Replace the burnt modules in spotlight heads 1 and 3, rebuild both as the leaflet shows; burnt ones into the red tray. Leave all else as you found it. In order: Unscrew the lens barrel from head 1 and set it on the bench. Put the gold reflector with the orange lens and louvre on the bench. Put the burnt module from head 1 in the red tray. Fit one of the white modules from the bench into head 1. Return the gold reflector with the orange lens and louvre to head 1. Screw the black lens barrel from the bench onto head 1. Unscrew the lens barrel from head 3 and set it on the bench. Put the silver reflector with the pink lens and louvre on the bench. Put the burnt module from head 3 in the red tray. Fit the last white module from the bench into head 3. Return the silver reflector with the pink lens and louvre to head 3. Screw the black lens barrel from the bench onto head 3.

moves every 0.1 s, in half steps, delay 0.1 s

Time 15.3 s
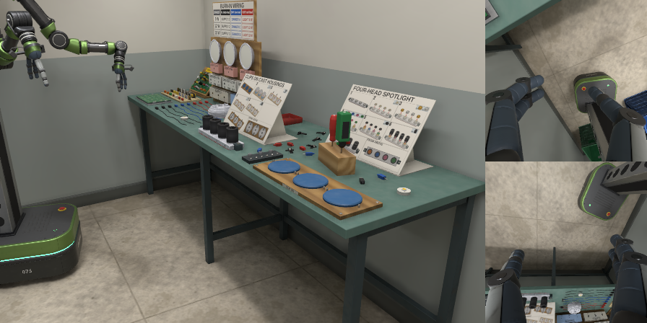C520 R289566681500599514433490574126t500425646i512574647m488574647e219550735 L313610880499600500501500400067t500543645i512459646m488459646e237537859

B505491502
B507485503
B510480503
B512476504
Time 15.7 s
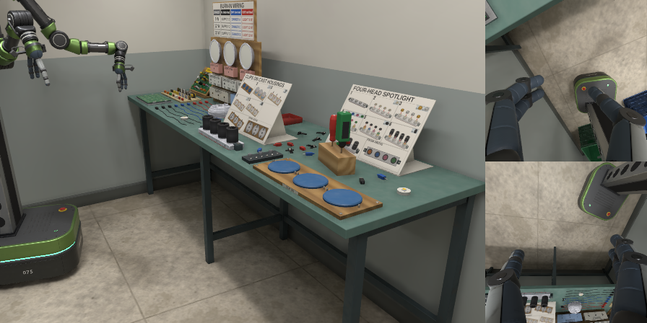C520 R291565679501599514433490573126t500425646i512574647m488574647e222550732 L314610879499600500501500400067t500543645i512459646m488459646e240537856

B515471505
B517467506
B520463507
B522459507
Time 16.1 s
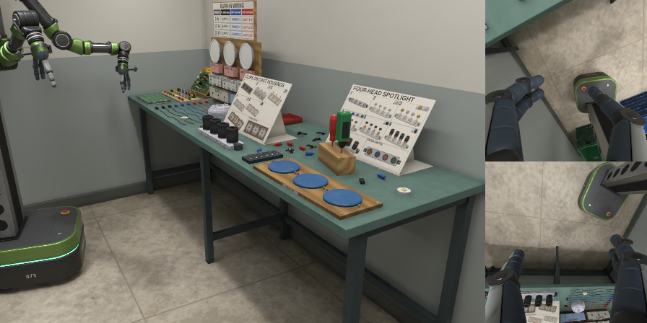C520 R302565670500599514432490572126t500425646i512574647m488574647e231550723 L322610870499600500503500400067t500543645i512459646m488459646e247537847

B524454508
B525451509
B527448510
B529445510
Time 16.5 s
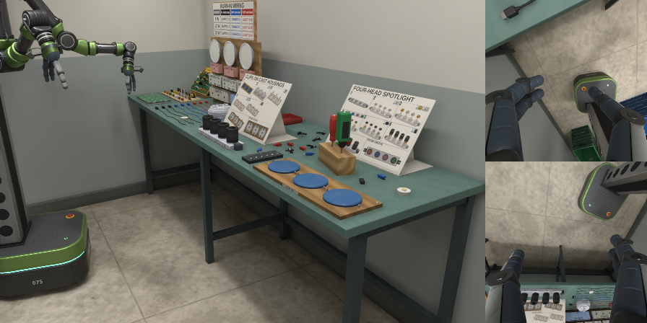C520 R316565660500599514430490571126t500425646i512574647m488574647e246550709 L332610860499600500505500400067t500543645i512459646m488459646e259537834

B531441510
B532439511
B533437512
B534435512
